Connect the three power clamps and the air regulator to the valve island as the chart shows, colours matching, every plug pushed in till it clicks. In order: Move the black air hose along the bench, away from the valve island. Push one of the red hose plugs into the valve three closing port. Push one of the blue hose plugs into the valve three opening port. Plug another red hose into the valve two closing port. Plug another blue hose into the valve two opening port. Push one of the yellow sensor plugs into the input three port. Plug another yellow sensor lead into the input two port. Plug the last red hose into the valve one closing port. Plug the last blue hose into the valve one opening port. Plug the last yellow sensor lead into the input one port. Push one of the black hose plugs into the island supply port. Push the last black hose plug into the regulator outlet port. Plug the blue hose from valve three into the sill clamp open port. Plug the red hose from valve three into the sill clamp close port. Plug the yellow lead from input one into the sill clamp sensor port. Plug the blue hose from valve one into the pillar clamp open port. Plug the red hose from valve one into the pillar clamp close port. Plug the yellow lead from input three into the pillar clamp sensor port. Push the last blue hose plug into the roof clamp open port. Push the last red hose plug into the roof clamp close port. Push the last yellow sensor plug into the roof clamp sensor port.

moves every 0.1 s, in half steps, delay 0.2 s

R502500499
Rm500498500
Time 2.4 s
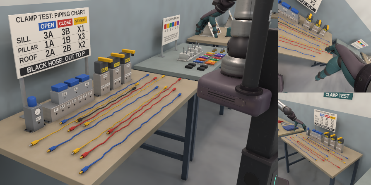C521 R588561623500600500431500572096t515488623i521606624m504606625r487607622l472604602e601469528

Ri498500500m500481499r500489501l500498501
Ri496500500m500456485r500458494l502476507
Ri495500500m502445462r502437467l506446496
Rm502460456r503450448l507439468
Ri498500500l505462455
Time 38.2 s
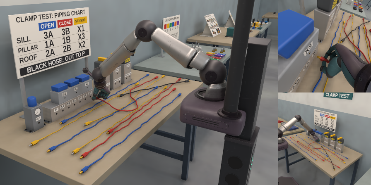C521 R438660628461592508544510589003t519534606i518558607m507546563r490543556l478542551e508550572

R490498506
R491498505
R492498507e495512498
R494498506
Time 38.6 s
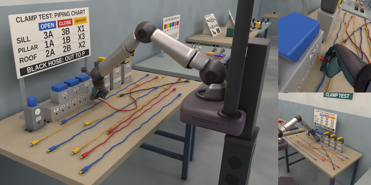C521 R436660629461592508543511590003t519534606i518558607m507546563r490543556l478542551e508552574

hold
Rt500509495i501492496
Rt501510494i502490495
Rt501512494i502489495
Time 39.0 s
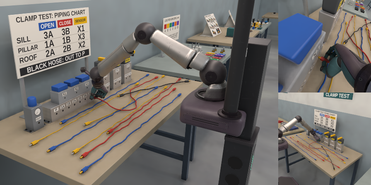C521 R435660630461592508543511590003t518534606i518558607m507546563r490543556l478542551e507553573

Rt502513493i503487494
Rt502515492i503486493
Rt502515491i501485491
Ri498484490
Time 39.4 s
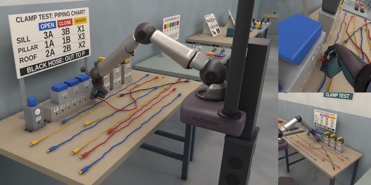C521 R436660631461592508544510589002t518535605i524558608m507546563r490543556l478542551e507553573

Ri503485491
hold
hold
R497498499502498499500t504519488i504481487
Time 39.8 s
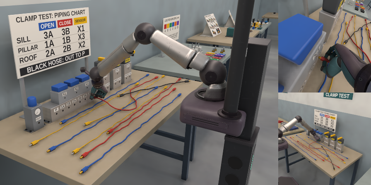C521 R435660630461592508543511590002t517535605i518558608m507546563r490543556l478542551e507553573

R494498501t504520488i504480487
R488496502506498499500t504522487i505478486
R484494504508500498500
R481494504512500498500
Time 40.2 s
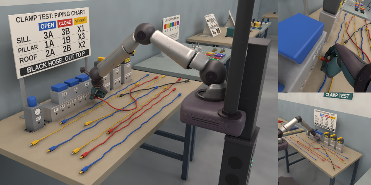C521 R435660630462592508543510590001t517536605i518558608m507546563r490543556l478542551e507553573

R483494503514500497500
R483492503516498496500
R481492504517498497500
R480492502517498497500
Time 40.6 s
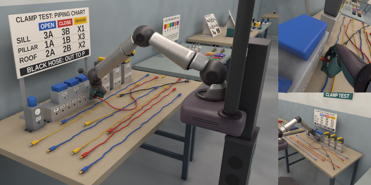C521 R434660631464592514544503590001t516536605i518558608m507546563r490543556l478542551e505556571

R479494500515498498500t505521487i505477484
R480496502514498497500
R480498502512498498500
hold
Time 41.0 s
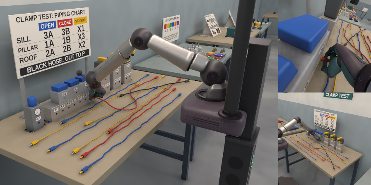C521 R433660632466591522544495590001t515536605i518558608m507546563r490543556l478542551e503558567

hold
hold
hold
hold
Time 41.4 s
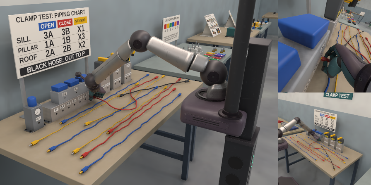C521 R433660632467591527544489589001t515536604i518558608m507546563r490543556l478542551e501560565

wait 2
R481492499
R479490496
R476488495
R475488493
R477488492
R480490489
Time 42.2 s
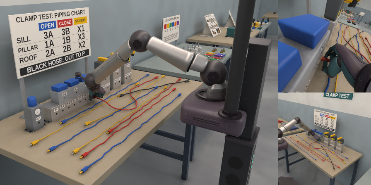C521 R432660632467591527544489589001t515536605i518559609m507546563r490543556l478542551e501560565

R480492489
R479496487
R480498489
R480500489
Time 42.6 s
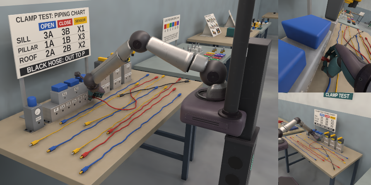C521 R432660632468591527544489589001t515537605i518559609m507546563r490543556l478542551e501561565

hold
hold
hold
R481498490
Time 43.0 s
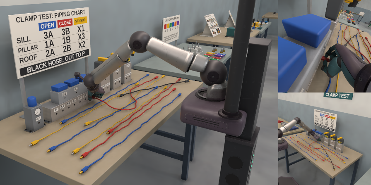C521 R432660632467591527544489589000t516538604i518560609m507546563r490543556l478542551e501561565

hold
hold
R481498490500496500500
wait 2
R484498493t502510495i503486493
R490498494500498500500t499500500i500499500
R496498498t500498500i499501500
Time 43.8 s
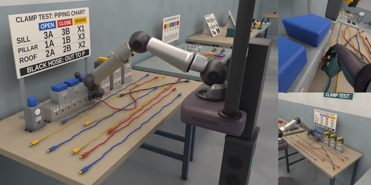C521 R432660631468591527544489589000t516538604i518560609m507546563r490543556l478542551e501561565

R502498499500500500500t500495502i498502499
R507498501t501492502i500503498m500499503r500499502l500499501
Rt501494501i500502497m500499506r500498506l501497503
Rt501496501i500500498r500499505l500498504
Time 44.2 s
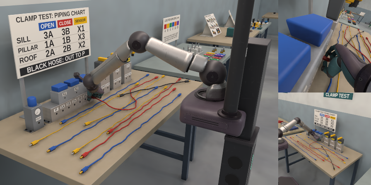C521 R431660631467591527544489589005t515535605i517565610m507546563r490543556l478542551e501561565

Rt501498501m500500506r500499503l501499506
Ri500499500m500499505r500500502
Ri500499500m500499505r500500502l501499504
Rr500500502l500500502
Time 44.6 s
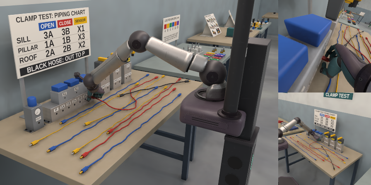C521 R431660631467591527544489589011t517530606i517566608m507544570r490541561l479540556e501561565

R503500501r500500502l500500502
Rm499500502r500500502l500500501
Rr500500502
R503502501
Rm500501502r500500501
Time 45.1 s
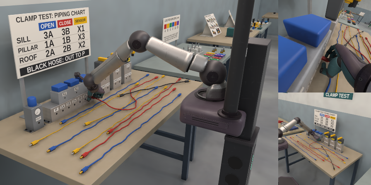C521 R432660631467591527544489589010t517529607i517566608m506543573r490541564l479539559e501561565

hold
hold
R506494499t500498500i500501500m500501502
R512484493
R525468483
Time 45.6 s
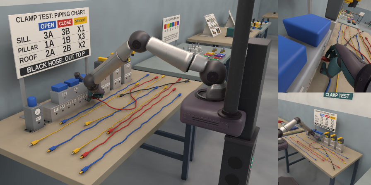C521 R432660631467591527544489589010t517529607i517566608m506543574r490541566l479539560e501561565

R542452472e518438471
R562444451500498500500m500500499e528416456
R572446432499492498500e536408445
R554458409497480499500
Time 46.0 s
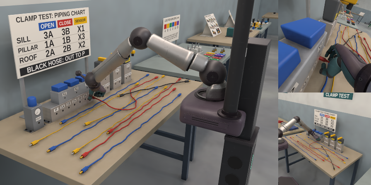C521 R435656629467591527544489589013t517527607i517567608m506544576r490541566l479539560e503555563

R524474392497466499500
R495488386496458500500
R477496382495454498500
R469498384495452498500
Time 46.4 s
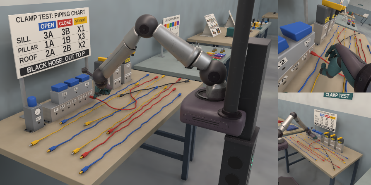C521 R443649616465591523536490593013t517527607i517567608m506544575r490541566l479539560e509541554

R466498384495450498500e512482452
R466498384496450500500e512484452
R466498384496450500500e509488456
R466498384496452500500e509490463
